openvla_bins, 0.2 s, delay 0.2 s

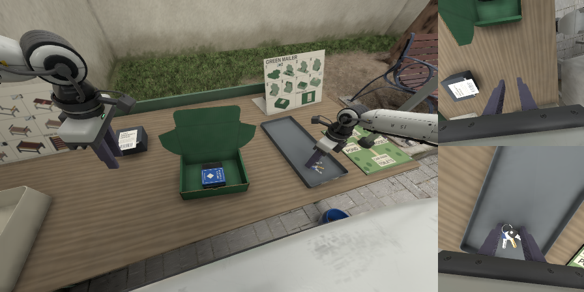R 416 72 656, 0 64 77, 80 -46 38, 45. L -293 36 415, -17 65 74, 16 76 -63, 30. Base. Camera 566, 0 -64 -77

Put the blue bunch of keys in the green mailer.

128 123 122 128 128 128 78 128 128 128 128 128 128 60 128 128 128
